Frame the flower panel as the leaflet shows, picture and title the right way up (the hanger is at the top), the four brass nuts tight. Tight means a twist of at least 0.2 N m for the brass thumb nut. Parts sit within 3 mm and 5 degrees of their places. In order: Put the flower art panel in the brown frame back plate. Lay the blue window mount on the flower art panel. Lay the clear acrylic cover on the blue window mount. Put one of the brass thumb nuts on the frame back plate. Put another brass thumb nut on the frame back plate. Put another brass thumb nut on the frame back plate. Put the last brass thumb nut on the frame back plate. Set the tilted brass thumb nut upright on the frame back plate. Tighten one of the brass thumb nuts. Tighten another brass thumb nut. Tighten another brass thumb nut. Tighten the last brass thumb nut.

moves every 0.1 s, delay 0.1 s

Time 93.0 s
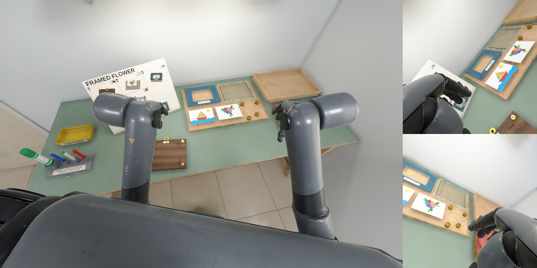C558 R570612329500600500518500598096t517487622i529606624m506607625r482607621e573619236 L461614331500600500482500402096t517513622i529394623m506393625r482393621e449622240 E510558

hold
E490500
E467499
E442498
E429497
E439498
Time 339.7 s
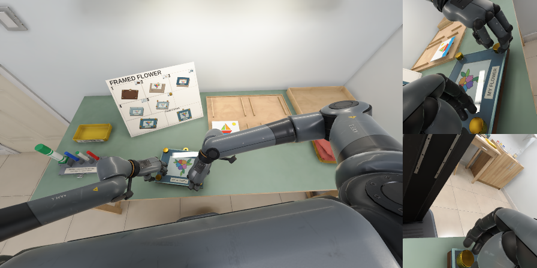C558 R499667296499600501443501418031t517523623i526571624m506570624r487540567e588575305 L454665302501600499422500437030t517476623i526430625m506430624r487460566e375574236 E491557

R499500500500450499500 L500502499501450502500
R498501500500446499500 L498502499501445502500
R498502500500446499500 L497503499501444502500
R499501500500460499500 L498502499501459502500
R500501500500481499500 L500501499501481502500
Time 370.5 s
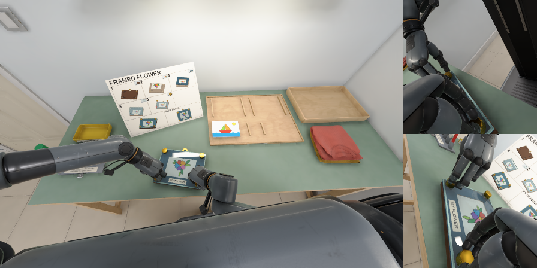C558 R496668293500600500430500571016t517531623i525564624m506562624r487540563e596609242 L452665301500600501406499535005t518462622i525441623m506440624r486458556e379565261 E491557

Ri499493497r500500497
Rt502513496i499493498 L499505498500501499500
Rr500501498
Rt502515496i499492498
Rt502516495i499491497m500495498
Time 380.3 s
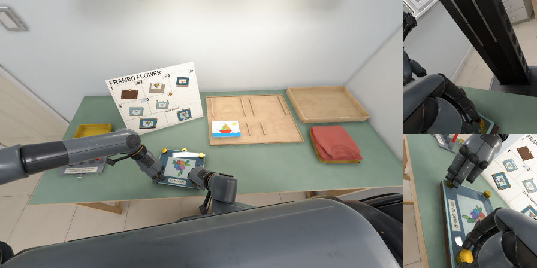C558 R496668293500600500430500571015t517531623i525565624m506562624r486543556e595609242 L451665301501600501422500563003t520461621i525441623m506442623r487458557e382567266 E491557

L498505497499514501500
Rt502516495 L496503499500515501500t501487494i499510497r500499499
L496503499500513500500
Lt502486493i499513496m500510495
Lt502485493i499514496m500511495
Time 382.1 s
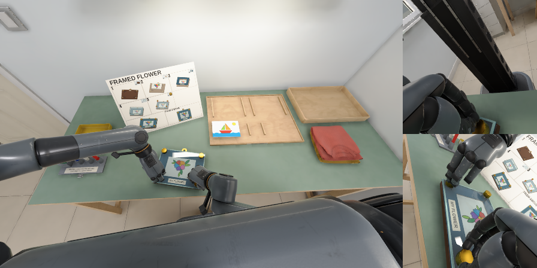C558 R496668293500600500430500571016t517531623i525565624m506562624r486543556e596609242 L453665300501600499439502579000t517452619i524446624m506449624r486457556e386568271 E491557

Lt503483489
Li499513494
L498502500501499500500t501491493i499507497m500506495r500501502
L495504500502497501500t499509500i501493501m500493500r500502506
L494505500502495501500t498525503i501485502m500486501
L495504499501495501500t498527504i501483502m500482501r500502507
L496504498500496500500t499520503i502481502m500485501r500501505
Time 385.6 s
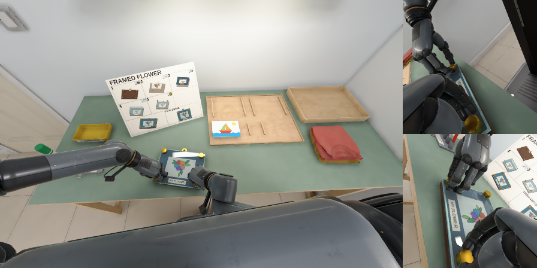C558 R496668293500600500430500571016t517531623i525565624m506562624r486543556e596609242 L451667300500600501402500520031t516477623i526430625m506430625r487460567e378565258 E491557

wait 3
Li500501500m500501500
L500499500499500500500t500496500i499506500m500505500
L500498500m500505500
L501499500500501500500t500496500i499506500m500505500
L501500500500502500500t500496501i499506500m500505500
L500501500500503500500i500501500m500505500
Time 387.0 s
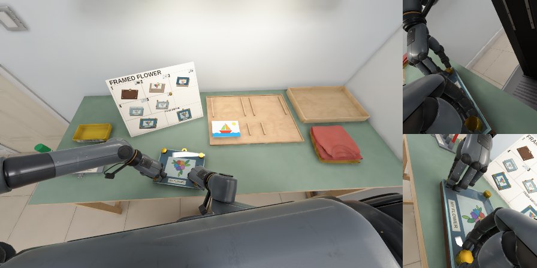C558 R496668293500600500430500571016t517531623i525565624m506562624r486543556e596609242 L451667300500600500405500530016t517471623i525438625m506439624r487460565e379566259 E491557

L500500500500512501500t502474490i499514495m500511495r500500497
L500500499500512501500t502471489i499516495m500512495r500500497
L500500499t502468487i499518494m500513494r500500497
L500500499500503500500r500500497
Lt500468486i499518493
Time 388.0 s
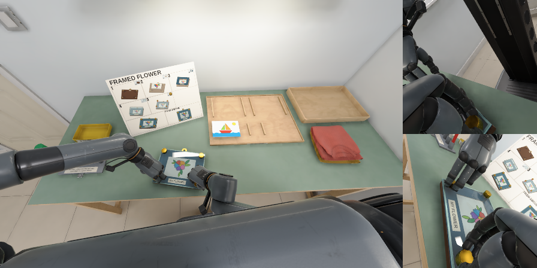C558 R496668293500600500430500571016t517531623i525565624m506562624r486543556e596609242 L451667300500600500413500550015t519470623i525438625m506440624r487459557e381568263 E491557

L500500499500503501500
Lt499469487r500499500
hold
Lt498476491i499514495m500510496
L500500499500498500500t499492498i500505499m500503499
L500500499500496500500t500501500i500499500m500499500r500501500
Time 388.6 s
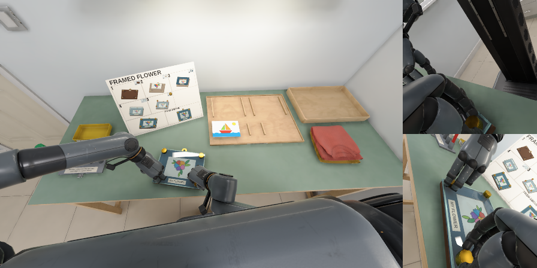C558 R496668293500600500430500571016t517531623i525565624m506562624r486543556e596609242 L451667300500600500415500552015t519470623i525438625m506440624r486457557e382568264 E491557

L500500499500496500500t500501500m500499500
L500499500500496500500t500501500i500498500m500499500
L500498500500495500500t500501500i500497500m500498500
L500498500500496500500t500505500i501494500m500494500r500500501
L500499500500498500500t499506499i501494499m500492499r500501505
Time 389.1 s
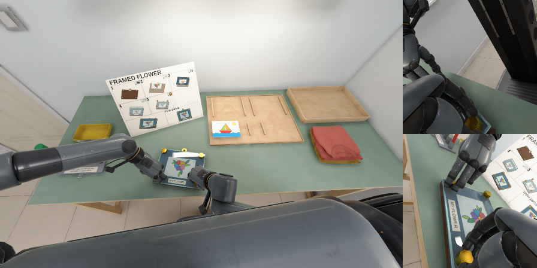C558 R496668293500600500430500571016t517531623i525565624m506562624r486543556e596609242 L451667300500600499411500545021t519473624i525435625m506437625r487458557e380567262 E491557

Lt498503500m500494500r500501505
Li500499500r500501506
Lr500501505
Rt502512497i499490497m500496499 Lt499502500i500497500m500497500r500500504
Rt501504499i500496499m500499499 L500499500t500503500
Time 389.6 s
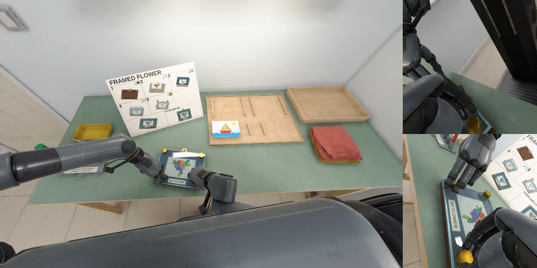C558 R496668293500600500430500571016t517531623i525565624m506562624r486543556e596609242 L451667300500600499410500543031t517477624i526430625m506429625r487460565e380567262 E491557

R501499500t500499500i500501500m500501500
R501498500t500499500i500501500m500501500 L500498500m500499500r500500501
R500497500t500498500i500501500m500502500 L501497500
R500492500t500498500i500502500m500502500 L501492500
R500488501500497500500t500494500i501506500m500507500r500499502 L500488501500498500500
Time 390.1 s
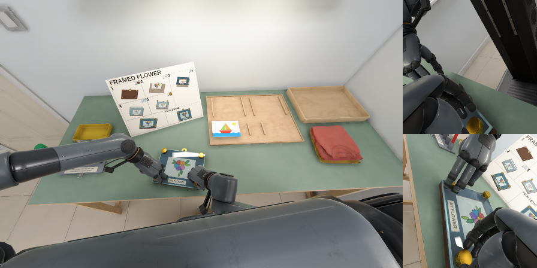C558 R496667293500600500430500571020t517529623i525567624m506564624r486543556e596609242 L451665300500600499410500543037t517480624i526427624m506427625r487460567e380567262 E491557

R501487506500484500500t500492500i501507500m500509500r500499505 L501487506500488500500e495489495
R501489512500471500500i500504500r500499506 L501488512501477500500e493487491
R501492515500464500500r500499505 L502492514501472500500
R501495515500462500500r500499505 L502495514500471500500
R502496515499463500500r500499504 L502496513500472500500
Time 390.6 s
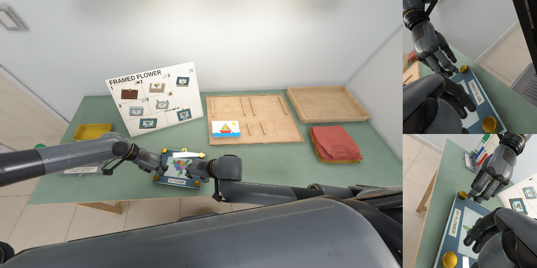C558 R497661298500600501406500535036t517521623i526573624m506573624r487541562e603601260 L452659305499600500401499510037t517480624i526426624m506427625r487460567e377561258 E491557

R502496515499463500500r500499503 L501496513500472500500
R503497516499463500500i500501500 L502497513501472499500
R503498517499463500500r500500501 L502499513501472499500
R503499517500463500500 L503500512501472500500
R502499516500463500500 L503500512501472500500
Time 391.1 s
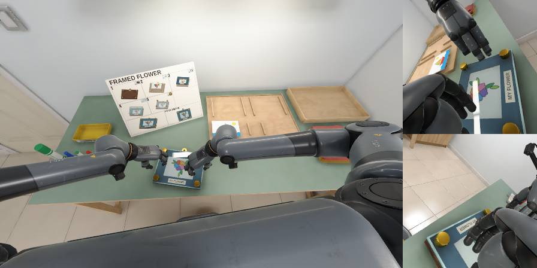C558 R498660307501600501405501468037t516520623i526574624m506573624r487540566e601579293 L453658312500600499409500458037t517480624i526426624m506427625r487460567e375562252 E491557

R501499516499463500500 L502501513501471500500
R501499516499463500500 L501501513501471500500
R501500516499462500500 L502501514501471501500
R502500516499462500500 L502502514501471501500
R502499517500463500500 L502502514501472501500
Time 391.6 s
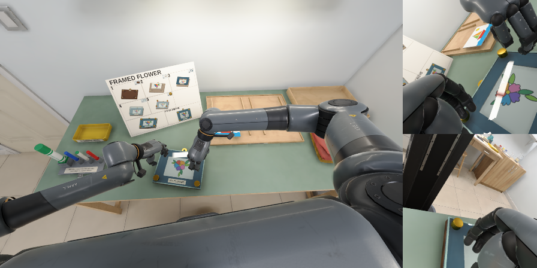C558 R499659315500600501442500418037t516520623i526574624m506573624r487540567e585575307 L455657319500600500440500420037t517480624i526426624m506427625r487460567e378579241 E491557

R501500517500463500500 L502501514500472501500
R501500516500463499500 L502501514500471501500
R502500516500463499500 L502501514501471501500
R502500517500463499500 L502501513501471501500
R502500515501466500500e470494507 L501501512500473501500e526524507
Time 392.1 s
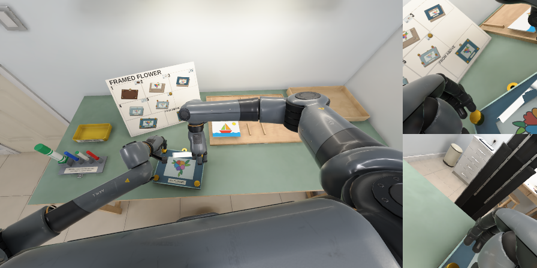C558 R501659324499600499515500401037t516520623i526574624m506573624r487540567e567576313 L456658328501600500494500400037t517480624i526426624m506427625r487460567e390598237 E491557

R501500509501478500500 L501500508500483501500
hold
L500501499500499501500
hold
R499501500t500502500i500498500m500499500 L500501501t500498500i500502500m500502500
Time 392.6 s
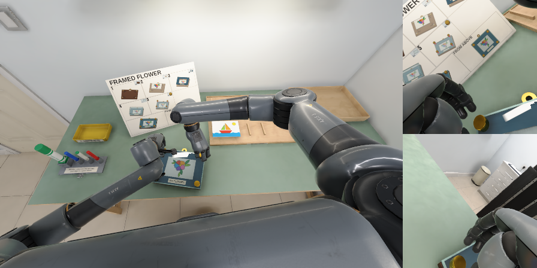C558 R501659328500600500540500408037t516520623i526574624m506573624r487540567e559574315 L456658330500600500515500401037t517480624i526426624m506427625r487460567e397605239 E491557

R499507499t501503500i500499500 L499507506t500495500i500501500
R500513498500500499500t501510499i500496500m500496500r500500498 L499512510t500498500i500501500
R500515498t500501500i500500501m500500501r500499500 L499514509i500501500
R500512499t500507499i500496500m500497500r500500499 L499512505
R500509499t500495501i500501500m500501500r500500501 L500509502500501500500
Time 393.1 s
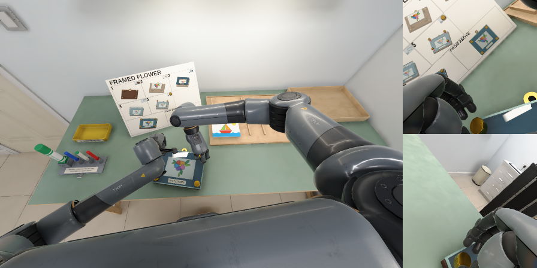C558 R501665327501600500540500408029t517526623i526572625m506571624r487540566e557577314 L456663334500600500515500401033t517478624i526428624m506428624r487460567e399606241 E491557

R500506500i500500499 L500506500
Ri500501500 L500503500500500500500
hold
hold
hold
R500500499500503501500t500507500i500495500m500495500 L500500500500503500500t500494500i500505500m500505500
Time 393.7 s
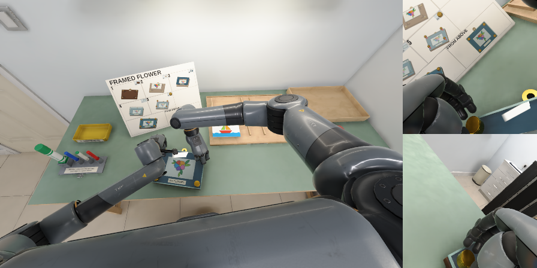C558 R501667327501600500540500408033t517522624i526571625m506572624r487540566e556578314 L456665334500600500515500401033t517478624i526429624m506428624r487460567e400606241 E491557

R500500499500507501500t500512500i499489500m500489500 L500499500500507500500t500489500i499510500m500511500
R500500499500513500500t500512500i499488500m500489500 L500499501500512500500t500488500i499511500m500512500
R500500499500520500500t500503499i500500499m500501500 L501500501500520499500t500498499i500499500m500499499
R500500499500534500500t501513495i500498498m500500498r500500498e524501496 L500500501500535499500t501488495i500501498m500500497r500500498e472469513
R500500499499546500500t503525490i499493496m500494496r500500497 L500500501500547499500t502475490i500506496m500505495r500500497
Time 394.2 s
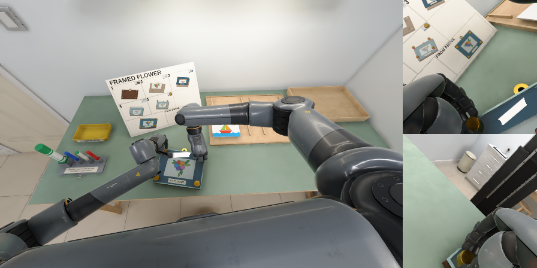C558 R501667327500600501521501402019t516528625i525563625m506563625r487540566e560579313 L456665334500600500495500400019t517473625i525437625m506438625r487460567e395603242 E491557

R500500499499547500500t505531487i499487496m500489495 L499499502500548499500t503470487i499512495m500511495r500500497
R500499499500543501500t505527489i499484495r500500497e537500489 L500497502500544499500t502474490i499514496r500500497
R500498499500540501500i498482494m500490496r500500497 L500496501500540499500t503474489i499516495m500512496r500500497
R499498499500537501500t504520493i499485496m500494498 L500497501500534499500t503473489r500500497
R499499500500534501500t505520493r500500497 L499498501500529499500t504472489i499516495m500512496r500500497
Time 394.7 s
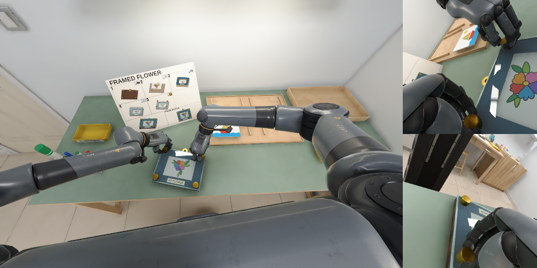C558 R501667327500600500438500422014t515533622i525565624m506560622r487540562e579580308 L457666334499600500419500442015t517468622i525435624m506438622r487459562e383577260 E491557

R499499500500534500500t505519493i499487496m500496498e526496488 L499498501500529500500r500500497
R499499499500535500500r500501497 L501498501500532501500e511499518
R499500499500537500500t505522493i499486496m500495498 L502498500500535500500t503472488r500499498
R499499499501538500500t505526490i499484495m500493497r500501498e524508477 L502498498499537499500
R499499499501539500500t505529488i499483494m500492497r500501499e522521467 L503497498499541500500
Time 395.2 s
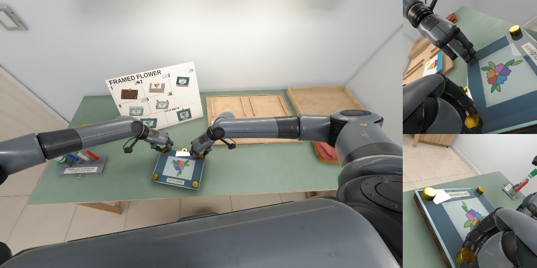C558 R501667327501600500403501478014t516532623i525565624m506560622r487541558e593578300 L456666334500600501400500498015t518468623i525435624m506439623r487459558e388570273 E491557

R499499500501541501500r500501499 L503498498499544500500m500511495r500499499
R499499500501544501500r500501499 L504498498499547500500
R498499501501547500500t507530487 L504498498499549500500
R499499502501551500500 L504499497499552500500e538502527
R500498503501554500500 L503499497500555500500e538499526
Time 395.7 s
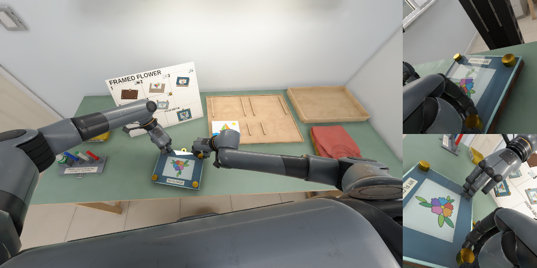C558 R500667326500600499417500556014t516531623i525564624m506559622r486543556e600596277 L456666334500600501433500574014t518469623i525436624m506439623r486458557e402575285 E491557

R501498502501543500500 L503498498500544500500
R500499502501521499500 L503498498499521501500
R500499501 L503500498499506501500
R500500501 L503500499
hold
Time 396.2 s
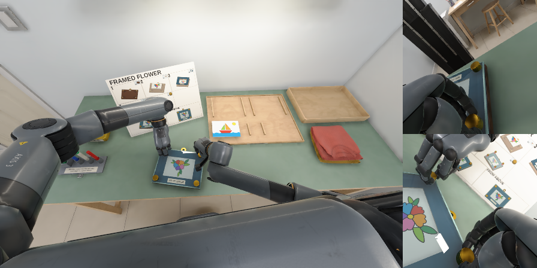C558 R501667327499600500453500588014t516532623i525564624m506559622r486543556e590611259 L456666333500600500477500597014t518469623i525436624m506440623r486458557e414575292 E491557

hold
hold
R499499501500498499500t503516495i499491497m500496498 L500499498500498500500t501485495i499508498m500505498
R498499501500495499500t500501500i500499500m500499500 L498499497500494500500t501500500i500501500m500501500
R498499500500488499500t500499500i500501500m500501500 L498498497500487500500t500501500i500499500m500499500
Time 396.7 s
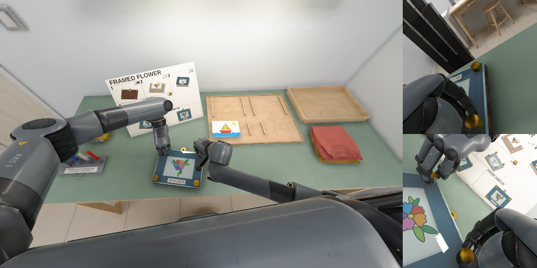C558 R500667327499600500451499587014t516531623i525565624m506560622r486543556e590611259 L456665333500600500474500597015t518469623i525435624m506439623r486458557e414575292 E491557

R498498499500478499500t500499500i500501500m500502500 L499498498500479500500t500501500i500498500m500498500
R498498497500464500500t500499500i500502500m500502500 L500497499500464500500t500500499i500498500m500498500e475497486
R499498497500452500500t500498500i500502500m500502500 L501497500500451500500t500501500i500498500m500497500
R500499497499451500500t501494499i500505500m500506500r500499504 L501498500500449499500t500504500i500496500m500495501r500501504
R501500498499455500500t501494500m500507501r500499505 L500499500500453499500t500505500i500497500m500494501r500501505e468494473
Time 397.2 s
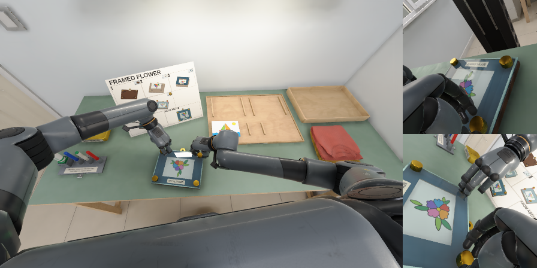C558 R499666327500600501410499543022t516528624i525568625m506564623r486543556e598598275 L456664333499600500422499563022t517473623i525433624m506436623r487458557e402574285 E491557

R503501498499457500500t501496500i500501500m500508501r500499505e491454551 L499500499500455499500t500504500r500501505
R503500500499458499500m500503501r500499505 L500500500501456499500t500502500r500501505
R502500500499459499500r500499505 L500500500501457500500t500500501r500501505
R501499499499460500500m500498500r500499504 L500500501501462500500
R500499499499462500500t500501500 L500500500501467499500t500499500m500499500
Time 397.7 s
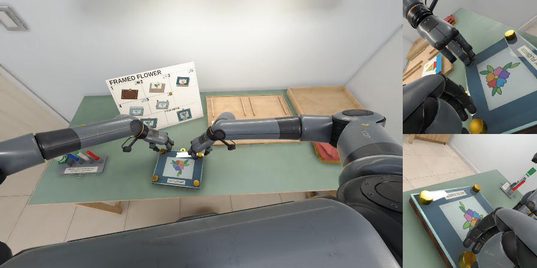C558 R500666327500600501406501466031t517523623i526570624m506571624r487541565e594578300 L456664333499600500401499485031t517478624i526430624m506431624r487460565e387569272 E491557

R500499499499463500500m500499500r500500501 L501500499500470499500e490505480
R501500499499464500500 L502500498500471499500e492524469
R501500500500465500500 L502501498501470499500
R501500500500466499500 L501501499501469500500
R501501500500460499500 L502501500501462501500t500498500
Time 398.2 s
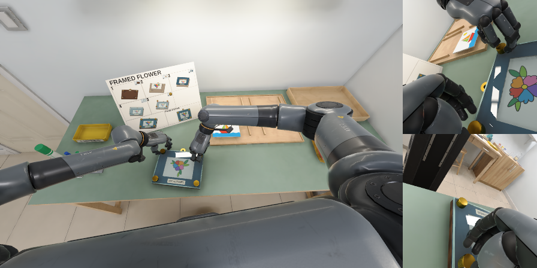C558 R501666327499600501447500415030t517524623i526570624m506570624r487540566e580579308 L456665333500600499425500433031t517478624i526430624m506430624r487460566e383576260 E491557

R501501500500451499500 L502502501501452501500e525561455
R501501500500447499500 L500503501501445501500
R500502501500447499500e459497508 L498503501501444501500
R500502500500462499500 L498501501501459502500
R501501500500483499500 L500500500501482502500
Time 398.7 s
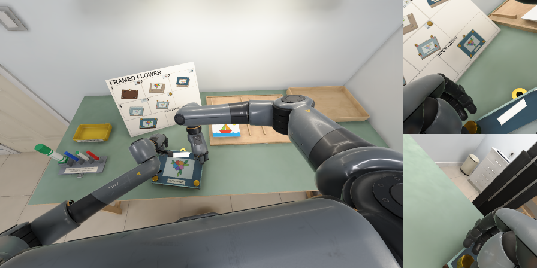C558 R501666327499600500533500405031t517523623i526570624m506570624r487540566e560578314 L456665334502600499507499400030t517476624i526430624m506430624r487460566e397604241 E491557

Rt499501500 Lt500501500
R500500499 L500501500
hold
hold
R497501501500503499500t500501500i500497500m500496500 L497500499500503500500t500496500i500503500m500503500
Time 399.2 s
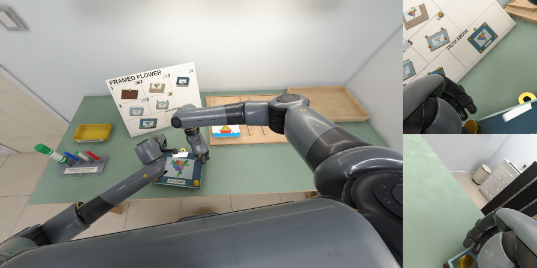C558 R501666327499600500540500408031t517522624i526570624m506570624r487540566e557578314 L456665334500600500515500401030t517477624i526430624m506430624r487460566e401608239 E491557

R494501502500507499500i499491500m500491500 L495500498500507500500t500490500i499508500m500509500
R496501502500513500500t500504500i500499500m500499500 L495501498500513500500t500489500i499511500m500511500
R499500501500520500500t501516497i500495499m500496498r500500498 L497501500500520500500t500493498i500501499m500500499
R501500501500534500500t500502500i500498500m500498500r500500501e524501497 L500500502500534500500t501484494i500503498m500501497r500500497
R501501501500546500500t500498500i500496500m500496500r500500501 L501500502500547499500t503472488i499508495m500506495
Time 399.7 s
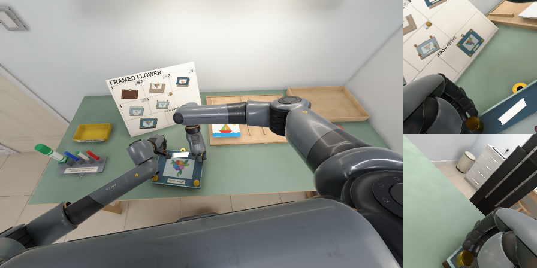C558 R499667328500600500515500401020t517528623i525565624m506564624r487540565e558579314 L455666334500600500489500401019t517472624i525436624m506437624r487460566e396603240 E491557

R502500500500547500500i500502500m500497501 L500497503500548499500t503472489i499511496m500509496r500500497
R502499501500543501500t501512497i500495498m500497498r500500499e539500489 L500496503500544499500t503473489i499515495m500513495r500500497
R501499501500540501500t503525493i499489497m500492496r500500497 L500496503500540499500r500500497
R501500500500538501500t504533487i499484494m500487493 L499496502500535499500m500514495r500500497
R501500499500537501500t504530488r500500497 L499496502500532500500r500500497
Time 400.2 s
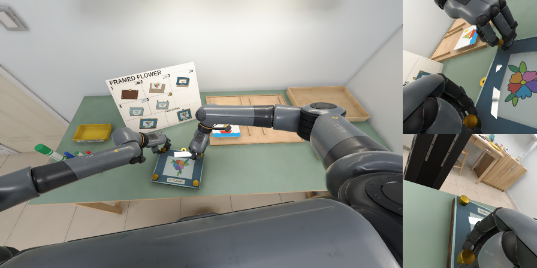C558 R500667328500600500443500418016t516530623i525564624m506562624r487540566e577580308 L455666334500600500423500436015t518468622i525436623m506436623r487460561e383579257 E491557

R501499498500537500500t504530488i499483494m500486494r500500497e530495487 L499497502500532501500
R502500499500538500500r500500497 L501497502500536501500e513502520
R502500499500540500500r500500497 L501497501499539500500i499515495r500499498
R501500498500541500500t506529488r500500497e526513472 L501497499499541499500
R501499498500541501500 L503497499499543500500
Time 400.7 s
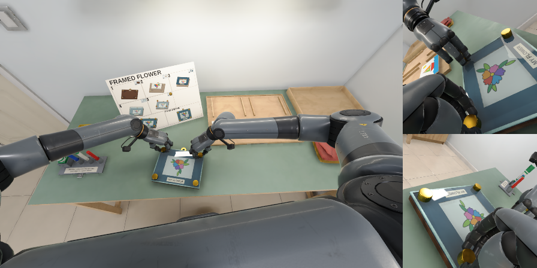C558 R500667328501600500402501483015t515531623i525563624m506562624r487540560e593578300 L455666334500600501400500504015t518468623i525436624m506437623r487459558e388573272 E491557

R502499498501542501500r500501498e517537454 L504498498499545501500t502473489r500498499
R501499499501544500500 L503498498500547501500
R500499499501547500500 L503498497500548500500
R500499500501551500500t505530487r500501498 L502498497499551500500
R501499500501552500500 L502498497499553501500e537498525
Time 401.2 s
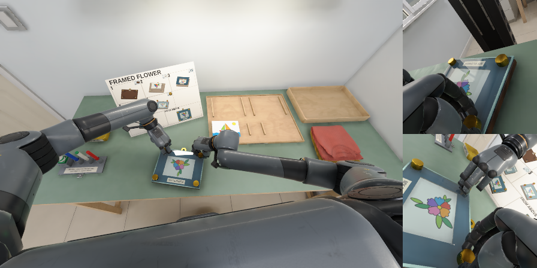C558 R500667327500600499415500553015t517530623i525563624m506560623r487541558e599598275 L455666334501600501431500572014t517468623i525437624m506437623r486457556e403577285 E491557

R502499501501537500500 L503498498500537501500
R502499501501516500500 L502498499500515501500
Rt504529488m500489495r500501500
Rt503522492i499487496m500492497
Rt503524491i499486495m500491496
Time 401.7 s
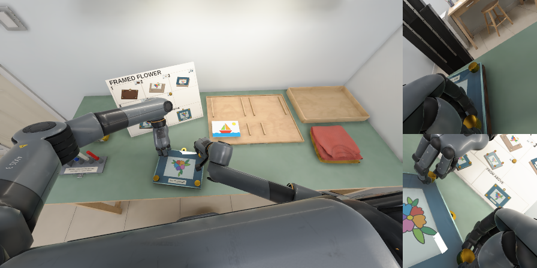C558 R501667327499600500453500588014t517530623i525563624m506560623r486543556e590612258 L456666333500600500477500597014t517468623i525437624m506437623r486457556e413577291 E491557

R500499500t504528489i499484494m500490495 L501498500
Rt504531487i499483493m500488494
Ri499483494 L501497500
Rt504528489i499485495m500490496
Rt505531487i499483494m500489495
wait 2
R500499499500498500500t502519494i499490497m500493497 L501498500500498500500t502483494i499508497m500508496
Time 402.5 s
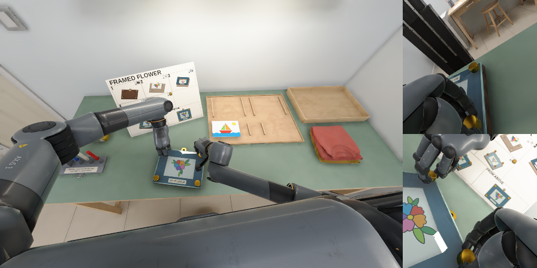C558 R501667327499600500453499588014t517530623i525563624m506560623r486543556e589612258 L456665333500600500477500597014t517468623i525437624m506437623r486457556e413576291 E491557

R500499499500495500500t500503499i500498499m500499499 L500498500500495500500t500497499i500501499m500502499
R500499499500488499500t500499500i500501500m500501500 L500497500500488500500t500501500i500499500m500499500
R500499499500479499500t500499500i500501500m500502500 L500497501500479500500t500501500i500499500m500499500
R498498499499464500500t500499500i500502500m500502500 L499497501500464500500t500501500i500499500m500498500e475498485
R498497499499452500500t500498500i500502500m500502500 L499497501500452500500t501501500i500498500m500498500
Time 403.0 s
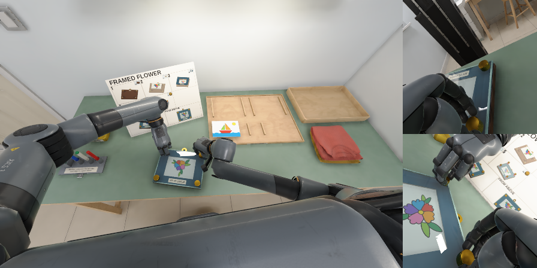C558 R501667327500600501432500573020t516528623i525565624m506563624r486543556e593608263 L456664334500600500453500588019t516471623i525435624m506435623r486457556e410577289 E491557

R499498499500451500500t500495500i500505500m500506500r500499503 L499499500500450500500t500506500i500495500m500496500r500501503
R500499500499454500500m500507500r500498506 L498500500500453499500i500495501m500497501r500502506e467496472
R501500500499457500500t500496500r500497507 L498500500501455499500i500498501m500497501r500503507
R502499501499458500500t500499500m500502501r500498506e482465542 L498500500501456500500r500501506
R501499501499459500500t500501500r500499504 L499501499500458500500r500500504
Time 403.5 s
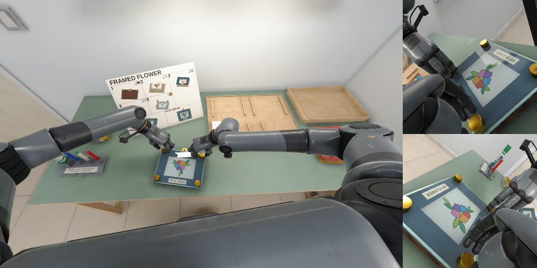C558 R501666327500600501400500504031t516523623i526570624m506570624r487541562e598582293 L456664334499600500404499527029t516476623i526430625m506431624r487459562e393574276 E491557

R499498499499459500500r500500503 L499501499501461499500t501500501r500500503
R499499499499460500500 L499501499501464499500i500499500e485498478
R499499500499461500500 L500501498500465499500e488510473
R498499500499461500500 L501501498500465500500
R498499500499461500500 L501501498501465500500
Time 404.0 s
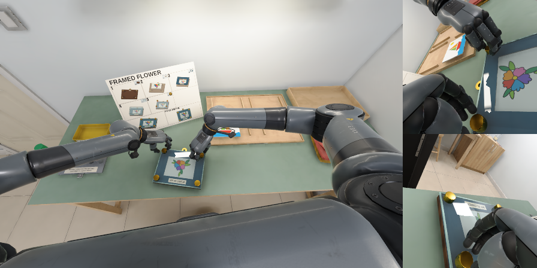C558 R501666328499600501429500429030t516523623i526570624m506570625r487540566e585578305 L455664334500600499414499449030t517476624i526430625m506430624r487460566e383573264 E491557

R499500499500459499500 L501501498501463500500
R500501499500454499500e458498514 L501502498501456501500
R499501499500450499500 L500502499501449501500
R499501499500447499500 L499503499501446501500
R499502499500453499500 L499503499501451502500
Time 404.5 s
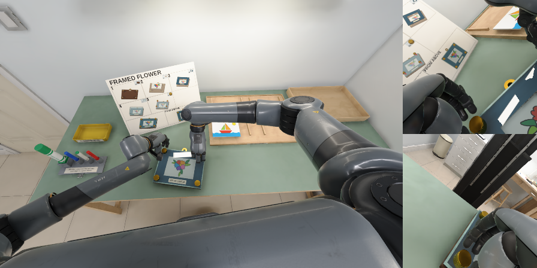C558 R500666327499600500506500400030t516524623i526570624m506570625r487540566e565578313 L455664334501600499479499402030t517476624i526430625m506430624r487460566e389596244 E491557

R500501500501473499500 L500501499501472502500
R501500500501491499500 L500501499501491501500
L500501499
L500500499500500501500
R499500500
